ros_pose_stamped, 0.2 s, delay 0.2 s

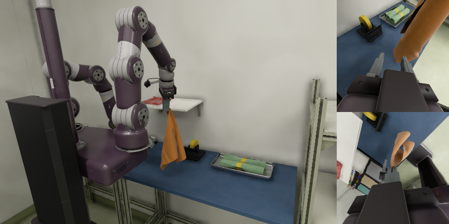R 383 -131 1203, 17 20 -96, -67 -70 -27, 2. L 393 -18 997, 42 -69 -59, -85 -52 0, 49. Base. Camera -502 -695 1480, 82 51 -27, 51 -86 -6
right_pose: {position: {x: 0.3834, y: -0.1307, z: 1.2032}, orientation: {x: -0.920, y: 0.369, z: -0.042, w: 0.128}}
right_gripper: {position: 0.0017}
left_pose: {position: {x: 0.3935, y: -0.0185, z: 0.9973}, orientation: {x: 0.776, y: -0.437, z: 0.396, w: 0.223}}
left_gripper: {position: 0.0491}
base: {forward: 0.0000, left: 0.0000, turn_left: 0.000}

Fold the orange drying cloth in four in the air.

right_pose: {position: {x: 0.3829, y: -0.1300, z: 1.2033}, orientation: {x: -0.863, y: 0.479, z: -0.012, w: 0.159}}
right_gripper: {position: 0.0000}
left_pose: {position: {x: 0.3950, y: -0.0250, z: 0.9968}, orientation: {x: 0.782, y: -0.426, z: 0.398, w: 0.219}}
base: {forward: 0.0000, left: -0.0001, turn_left: 0.000}
